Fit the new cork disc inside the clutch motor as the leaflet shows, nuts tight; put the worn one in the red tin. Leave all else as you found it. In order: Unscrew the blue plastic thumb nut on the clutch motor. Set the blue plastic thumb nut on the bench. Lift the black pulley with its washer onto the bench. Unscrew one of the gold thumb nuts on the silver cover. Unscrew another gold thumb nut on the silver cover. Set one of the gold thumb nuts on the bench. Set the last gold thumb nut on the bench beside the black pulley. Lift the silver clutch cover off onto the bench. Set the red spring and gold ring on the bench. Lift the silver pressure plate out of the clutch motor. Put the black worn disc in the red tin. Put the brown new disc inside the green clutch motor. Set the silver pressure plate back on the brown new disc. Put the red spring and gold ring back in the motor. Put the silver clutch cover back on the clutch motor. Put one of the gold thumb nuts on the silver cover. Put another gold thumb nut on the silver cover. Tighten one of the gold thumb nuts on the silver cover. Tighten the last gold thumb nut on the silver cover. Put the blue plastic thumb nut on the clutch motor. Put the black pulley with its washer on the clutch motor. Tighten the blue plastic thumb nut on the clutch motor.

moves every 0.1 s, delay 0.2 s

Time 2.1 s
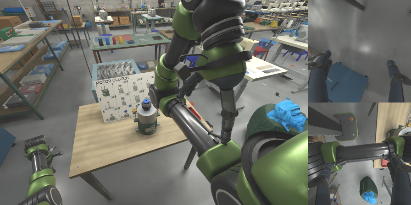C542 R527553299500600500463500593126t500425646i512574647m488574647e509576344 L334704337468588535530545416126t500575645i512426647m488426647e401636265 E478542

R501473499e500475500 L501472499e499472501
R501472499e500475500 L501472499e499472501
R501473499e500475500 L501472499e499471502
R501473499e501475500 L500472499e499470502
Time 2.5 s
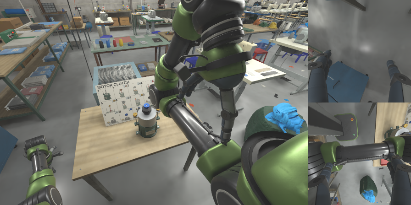C542 R527553299500600500463500593126t500425646i512574647m488574647e509577344 L334705337468588536530545416126t500575645i512426647m488426647e401637265 E478542

R501473499e501475500 L500472499e499470502
R501472499e501474500 L500471500e499471502
R501474499e500476500 L501473500e499472502
R501474499e500477500 L501473500e499473502
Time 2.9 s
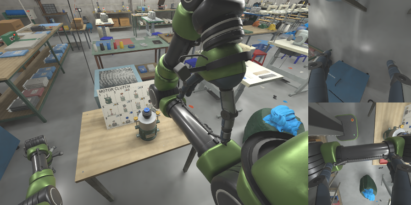C542 R527553299500600500463500593126t500425646i512574647m488574647e509577344 L334705337468588535530545416126t500575645i512426647m488426647e401637265 E478542

R501476499e500478500 L501475499e499473502
R501478499e501480500 L501477499e499472502
R502482499e501485499 L501482499e498473502
R502488499 L501487499e498480502
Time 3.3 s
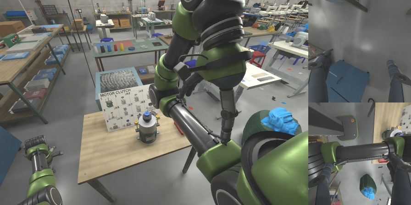C542 R527553299500600500463500593126t500425646i512574647m488574647e509577344 L334705337468588536530545416126t500575645i512426647m488426647e401636265 E478542

Le499488502
hold
hold
hold
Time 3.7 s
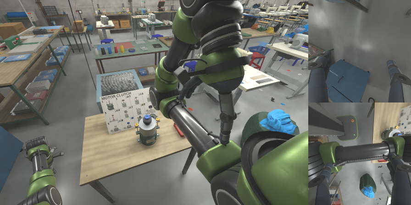C542 R527555299500600500463500593126t500425646i512574647m488574647e509579344 L334707337468588536530545416126t500575645i512426647m488426647e401636266 E478542

hold
R501498499
R501496499 L501495499
R501492499e500495500 L501491499e499491502
R501487499e500490500 L501486499e499485502
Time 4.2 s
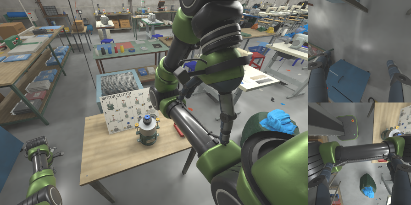C542 R527555299500600500463500593126t500425646i512574647m488574647e509579344 L334707337468588536530545416126t500575645i512426647m488426647e401636265 E478542

R501482498e500484499 L501481499e499478502
R501477498e500479500 L501476499e499475502
R501471499e500474500 L501470499e499473502
R501468499e500470500 L501467499e499472501
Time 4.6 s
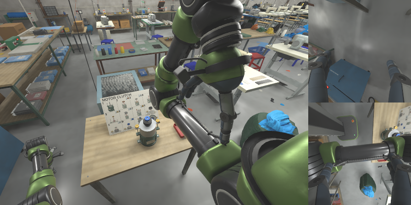C542 R527555299500600500463500593126t500425646i512574647m488574647e509579344 L334706336468588536530545416126t500575645i512426647m488426647e401637265 E478542

R501468499e500470500 L501467499e499471501
R502471499e500473500 L501470499e499471502
R502472499e501475500 L501471499e499471502
R501473499e501475500 L501472499e499471502
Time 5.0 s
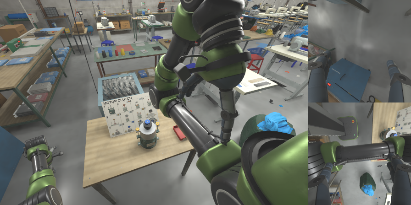C542 R527553299500600500463500593126t500425646i512574647m488574647e509578344 L334705336468588535530545416126t500575645i512426647m488426647e401638265 E478542

R501472499e500474500 L501471500e499471502
R501473499e500475500 L501472499e499471502
R501472499e500475500 L500472499e499471502
R501473499e500476500 L500472499e499471502
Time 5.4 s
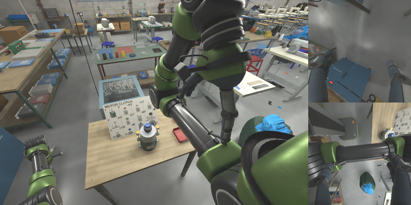C542 R527553299500600500463500593126t500425646i512574647m488574647e509578344 L334705336468588535530545416126t500575645i512426647m488426647e401638265 E478542

R501474499e500476500 L501473499e499471502
R502473498e500476500 L501472499e499471502
R502474498e500476500 L501472499e499471502
R502474498e500476500 L501473499e499471502
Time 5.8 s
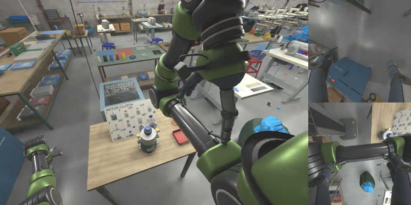C542 R527553299500600500463500593126t500425646i512574647m488574647e509578344 L334705336468588536530545416126t500575645i512426647m488426647e401638265 E478542

R501473499e500476500 L501472499e499471502
R501474499e500476500 L501473499e499471502
R501473499e500476500 L501472499e499471502
R501473499e500476500 L501472499e499471502
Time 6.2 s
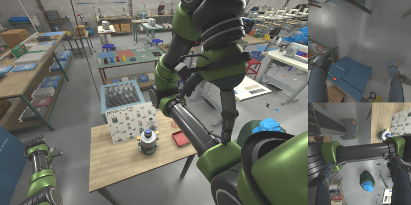C542 R527553299500600500463500593126t500425646i512574647m488574647e509578344 L334705336468588536530545416126t500575645i512426647m488426647e401638265 E478542

R501473499e500475500 L501472499e499471502
R501473499e500476500 L501473499e499471502
R502473499e500476500 L501473499e499471502
R502473499e501476500 L501473499e499471502
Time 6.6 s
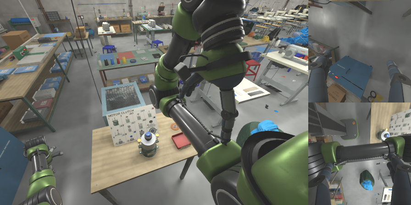C542 R527553299500600500463500593126t500425646i512574647m488574647e509578344 L334705336468588536530545416126t500575645i512426647m488426647e402638265 E478542

R502473499e501476500 L501472500e499471502
R501474498e500477500 L501473499e499471502
R501475498e500477499 L501473499e499471502
R501477498e500480499 L501475499e498470503
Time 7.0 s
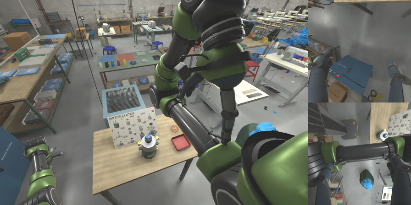C542 R527553299500600500463500593126t500425646i512574647m488574647e509578344 L334705336468588536530545416126t500575645i512426647m488426647e401638265 E478542

R501481499e501484499 L501479499e498471503
R502485499e501489499 L501485499e498477503
L501491499e498486503
Le499493502
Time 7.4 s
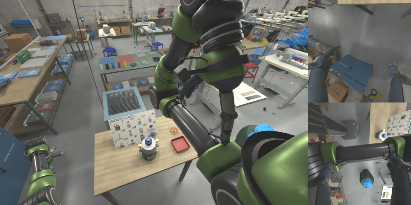C542 R527554299500600500463500593126t500425646i512574647m488574647e509579344 L334706336468588536530545416126t500575645i512426647m488426647e401637265 E478542

R501498499
hold
hold
hold
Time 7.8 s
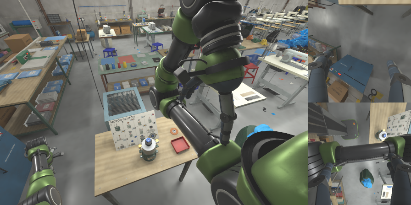C542 R527555299500600500463500593126t500425646i512574647m488574647e509579344 L334707336468588535530545416126t500575645i512426647m488426647e401636265 E478542

hold
R502499498500501500500
R504499498498503498500
R506498498496506497500
R508497497494510494500
R509495497492513492500
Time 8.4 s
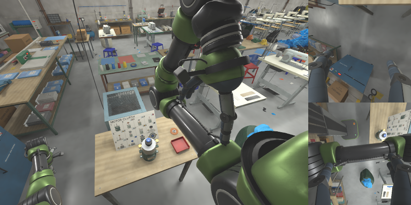C542 R527555299501600499464501593126t500425646i512574647m488574647e509578344 L334706336468588536530545416126t500575645i512426647m488426647e401636265 E478542

R511494495490516490500
R513492494487519488500
R514490493484522485500
R514487493480523482500
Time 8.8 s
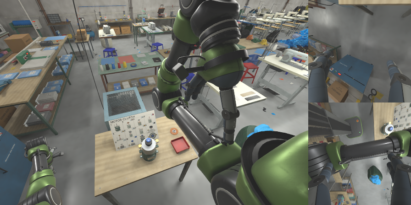C542 R530553298508599490477511597126t500425646i512574647m488574647e512581345 L334707336468588535530545416126t500575645i512426647m488426647e401636265 E478542

R512485493477523479500
R509483494474521477500
R505483495472518476500
R502484497471513476500
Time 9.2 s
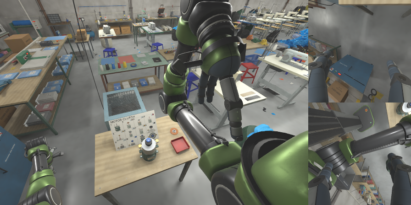C542 R534549295521592466506533594126t500425646i512574647m488574647e519588346 L334706336468588536530545416126t500575645i512426647m488426647e401636265 E478542

R498485500471508477500
R494487503471503477500
R490489506471498477500
R487492509471495477500
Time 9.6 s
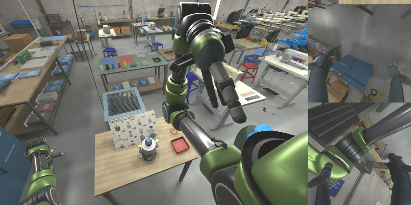C542 R535544294535567435533556576126t500425646i512574647m488574647e522601342 L334706336468588535530545416126t500575645i512426647m488426647e401636265 E478542

R484494511471492477500
R481496514470490476500
R478497517470487475500
R474500520469485474500
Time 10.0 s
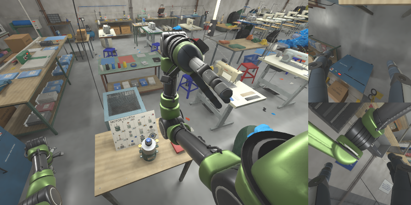C542 R532540296551531419548568556126t500425646i512574647m488574647e519618332 L334706336468588535530545416126t500575645i512426647m488426647e401636265 E478542

R470503523469484473500
R465507525469483472500
R460512527468481471500
R455519529468479470500
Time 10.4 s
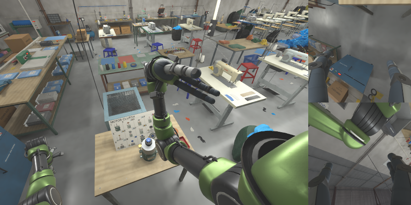C542 R524538303566485426560569540126t500425646i512574647m488574647e515635316 L334706336468588535530545416126t500575645i512426647m488426647e401636265 E478542

R451527529468477469500
R446535527467476469500
R443544525467475468500
R441555521466475468500 L502498499
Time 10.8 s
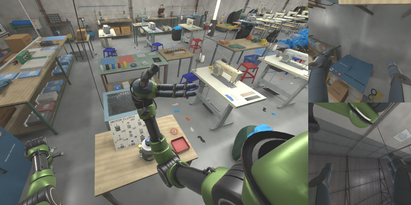C542 R509542314567440456574559532126t500425646i512574647m488574647e519649295 L334706336468588535530545416126t500575645i512426647m488426647e401636265 E478542

R440565516466474468500
R440576510466474468500
R441588504464472468500
R442602498461468468500
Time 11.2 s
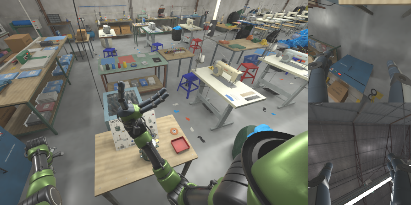C542 R489558324545411503583543535126t500425646i512574647m488574647e530659273 L334706337468588536530545416126t500575645i512426647m488426647e401636265 E478542

R442621493454462469500
R442645493441456470500
R448655503431460474500
R460641517430472478500
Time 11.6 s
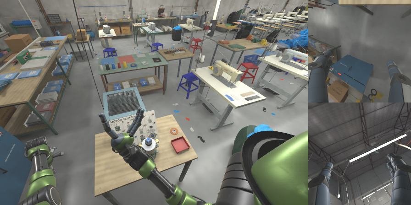C542 R467591326501415553582531549126t500425646i512574647m488574647e549661255 L334706337468588535530545416126t500575645i512426647m488426647e401636266 E478542

R475612530438486481500
R488584536448496483500
R499565537456502484500
R507552534461505485500
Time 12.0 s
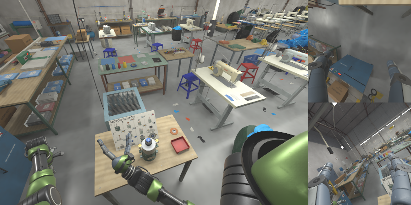C542 R450639332459478588573550546126t500425646i512574647m488574647e562659249 L334706337468588536530545416126t500575645i512426647m488426647e401636266 E478542

R512545528464506485500
R516539521466505486500
R519537514467504487500
R520533508468504488500
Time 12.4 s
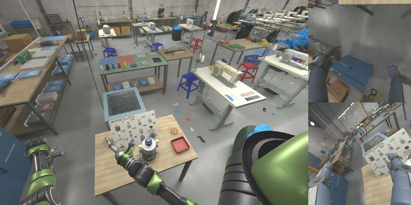C542 R451660343463528588583552519126t500425646i512574647m488574647e558660248 L334706337468588535530545416126t500575645i512426647m488426647e401636266 E478542

R521530502470503489500
R522525497471503490500
R523521492472502490500
R523518488473501491500
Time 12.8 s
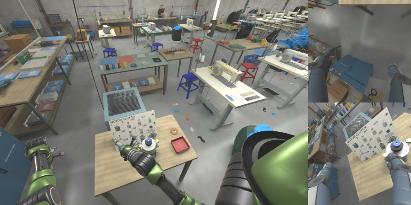C542 R457673347473563573590543497126t500425646i512574647m488574647e553661250 L334706337468588535530545416126t500575645i512426647m488426647e401636266 E478542

R523514485475501491500
R523510484477500491500
R523507483478500492500
R522504483480500493500
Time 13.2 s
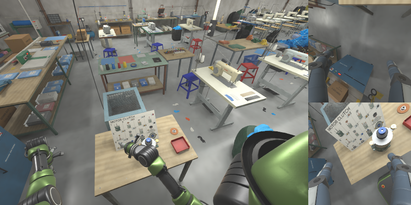C542 R465680343481585550594531484126t500425646i512574647m488574647e550661252 L334706337468588536530545416126t500575645i512426647m488426647e401636266 E478542

R522502483481500493500
R521501483483499493500
R520499483485499494500
R518498485487499494500
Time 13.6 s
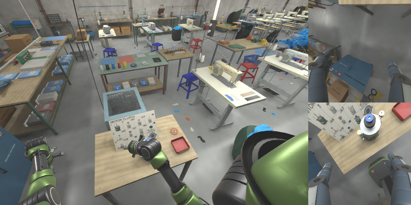C542 R472683337489595528596518478126t500425646i512574647m488574647e547661254 L334706337468588535530545416126t500575645i512426647m488426647e401636266 E478542

R517497486488499495500
R515497488489499495500
R514497489491499496500
R512497491493499497500
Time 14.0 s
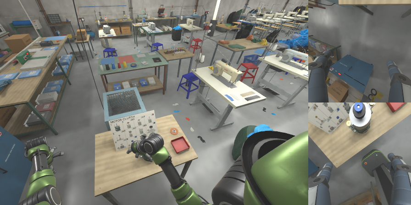C542 R478683332495599512597508477126t500425646i512574647m488574647e546661256 L334706337468588536530545416126t500575645i512426647m488426647e401636266 E478542

R510497492494499497500
R507497494495500498500
R505498496
hold
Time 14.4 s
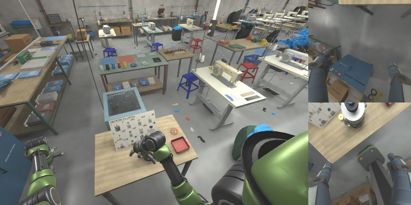C542 R482682328499600503597502478126t500425646i512574647m488574647e545661257 L334706337468588535530545416126t500575645i512426647m488426647e401636266 E478542

hold
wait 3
R502499498
hold
hold
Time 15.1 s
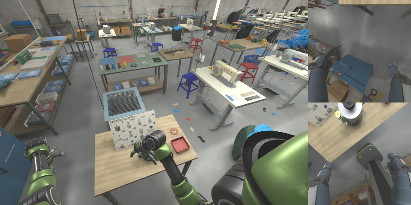C542 R483682327500600500597500477126t500425646i512574647m488574647e544661258 L334706337468588535530545416126t500575645i512426647m488426647e401636266 E478542

hold
R493507497500502500500t500502500i500498500m500498500 L505502498503493501500t500497500i500503500m500503500
R484515494499504499500t500511500i500489500m500489500 L509505497507487501500t500489500i500511500m500511500
R471526490499506499500t500512500i500488500m500488500 L513507495509481501500t500488500i500512500m500512500
R463534486499508500500t500511499i500489499m500489499 L515507493510479501500t500489500i500511500m500511500
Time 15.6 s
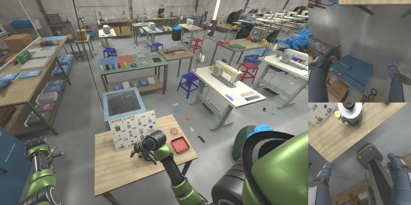C542 R483682327500600500597500477126t500426646i512573647m488573647e545661257 L334706337467588536531545416126t500574646i512427647m488427647e401637265 E478542

R457539482500509500500t500510499i500490499m500490499 L516507491509479500500t500489500i500511500m500511500
R457540479501508501500t500511500i500489500m500489500 L517507490509479500500t500489500i500511500m500511500
R464534480501506501500t500512500i500488500m500488500 L518506489509479499500t500489500i500511500m500511500
R473527483501504501500t500513500i500487500m500487500 L519505488509479499500t500489500i500511500m500511500
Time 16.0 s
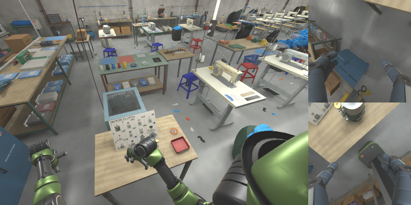C542 R472692323501600499595498469101t500440645i512558647m488558647e544661258 L338709335458584536548554431101t500560646i512442647m488442647e407643260 E478542

R484516489t500512500i500488500m500488500 L520504487509479498500t500489500i500510500m500510500
R493508494501501501500t500512500i500488500m500488500 L521504486508479497500i500506500m500506500
Rt500512500i500488500m500488500 L522504485508479496500t500499500i500502500m500502500
Rt500504500i500497500m500497500 L523504483508479496500t500493499i500506499m500506499
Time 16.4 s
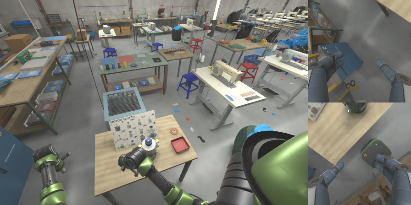C542 R461702318501600499593499463071t500455645i512543646m488543646e544661259 L344711331451581533563559450074t500546646i512455647m488455647e413649254 E478542

Rt500515497i500489498m500489498 L524504482508478495500t500483497i500514498m500514498
R501499499t500503500i500498500m500498500 L525503481507478495500t500496500i500503500m500503500
Rt500514497i500489498m500489498 L527502481507479494500t500506501i500496501m500496501
Rt500497501i500501501m500501501 L528502480506479493500t500510501i500493501m500493501
